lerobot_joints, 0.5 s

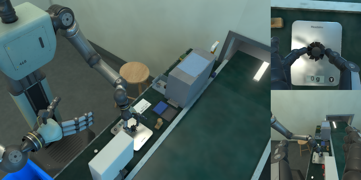R joints 77 48 -50 83 -65 55 143, 576 -117 612, -11 98 -15, 99 12 1, 126, tips 0 -75 145, 23 74 147, 0 74 147, -23 74 147. L joints 9 19 -12 95 -41 -68 145, 583 223 80, 44 -1 -90, -3 -100 -1, 40, tips 0 30 145, 23 -86 142, 0 -27 146, -23 -86 142. Torso joints 837. Camera 1021 -353 1253, -40 52 -76, 78 63 3
{"right_j1.pos": 77.0, "right_j2.pos": 48.4, "right_j3.pos": -49.6, "right_j4.pos": 83.0, "right_j5.pos": -65.1, "right_j6.pos": 55.1, "right_j7.pos": 142.6, "right_grip.pos": 100, "right_thumb_x.pos": 0.0, "right_thumb_y.pos": -75.3, "right_thumb_z.pos": 145.1, "right_index_x.pos": 23.0, "right_index_y.pos": 73.6, "right_index_z.pos": 146.7, "right_middle_x.pos": 0.0, "right_middle_y.pos": 73.6, "right_middle_z.pos": 146.7, "right_ring_x.pos": -23.0, "right_ring_y.pos": 73.6, "right_ring_z.pos": 146.7, "left_j1.pos": 9.0, "left_j2.pos": 19.0, "left_j3.pos": -12.4, "left_j4.pos": 95.1, "left_j5.pos": -41.4, "left_j6.pos": -68.1, "left_j7.pos": 145.5, "left_grip.pos": 31, "left_thumb_x.pos": 0.0, "left_thumb_y.pos": 30.3, "left_thumb_z.pos": 144.7, "left_index_x.pos": 23.0, "left_index_y.pos": -85.8, "left_index_z.pos": 141.5, "left_middle_x.pos": 0.0, "left_middle_y.pos": -27.1, "left_middle_z.pos": 146.1, "left_ring_x.pos": -23.0, "left_ring_y.pos": -85.8, "left_ring_z.pos": 141.6, "t1.pos": 837.3}

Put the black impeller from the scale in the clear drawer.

{"right_j1.pos": 77.0, "right_j2.pos": 48.4, "right_j3.pos": -49.6, "right_j4.pos": 83.0, "right_j5.pos": -65.1, "right_j6.pos": 55.1, "right_j7.pos": 142.6, "right_grip.pos": 100, "right_thumb_x.pos": 0.0, "right_thumb_y.pos": -75.3, "right_thumb_z.pos": 145.1, "right_index_x.pos": 23.0, "right_index_y.pos": 73.6, "right_index_z.pos": 146.8, "right_middle_x.pos": 0.0, "right_middle_y.pos": 73.6, "right_middle_z.pos": 146.8, "right_ring_x.pos": -23.0, "right_ring_y.pos": 73.6, "right_ring_z.pos": 146.8, "left_j1.pos": 8.8, "left_j2.pos": 17.7, "left_j3.pos": -9.8, "left_j4.pos": 96.0, "left_j5.pos": -44.1, "left_j6.pos": -69.8, "left_j7.pos": 145.8, "left_grip.pos": 20, "left_thumb_x.pos": 0.0, "left_thumb_y.pos": 21.7, "left_thumb_z.pos": 142.9, "left_index_x.pos": 23.0, "left_index_y.pos": -78.7, "left_index_z.pos": 144.8, "left_middle_x.pos": 0.0, "left_middle_y.pos": -14.7, "left_middle_z.pos": 143.0, "left_ring_x.pos": -23.0, "left_ring_y.pos": -78.7, "left_ring_z.pos": 144.8, "t1.pos": 837.2}
